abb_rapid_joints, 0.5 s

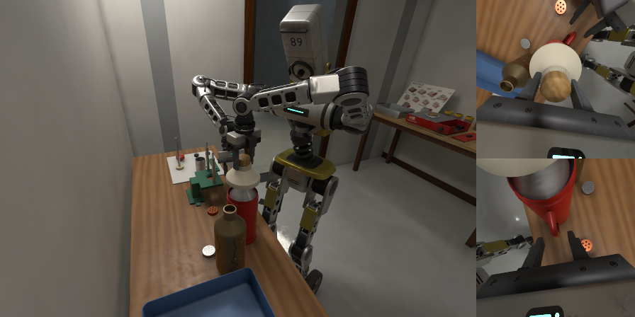R joints 107 50 -129 131 -116 36 -149, 365 -100 194, 25 43 -87, 87 -50 0, 46. L joints 125 10 -117 90 -54 73 150, 426 7 340, 0 -1 -100, -99 11 0, 55. Torso joints 464. Base. Camera 951 494 753, -63 -61 -48, -70 71 1
T_ROB_R: MoveAbsJ [106.9,50.0,-128.6,131.5,-115.5,36.5,-149.4], vmax, fine, tool0;
T_ROB_R: g_MoveTo 46.0;
T_ROB_L: MoveAbsJ [124.9,10.2,-117.2,90.1,-53.7,73.1,149.8], vmax, fine, tool0;
T_ROB_L: g_MoveTo 55.1;
Set_torso [463.7];
Set_base [0.0,0.0,0.0];

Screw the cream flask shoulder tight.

T_ROB_R: MoveAbsJ [107.1,50.1,-128.5,131.5,-115.2,36.5,-149.5], vmax, fine, tool0;
T_ROB_L: MoveAbsJ [121.7,8.8,-121.4,92.2,-56.3,66.4,151.2], vmax, fine, tool0;
T_ROB_L: g_MoveTo 45.1;
Set_torso [462.4];
Set_base [0.1,0.0,0.0];
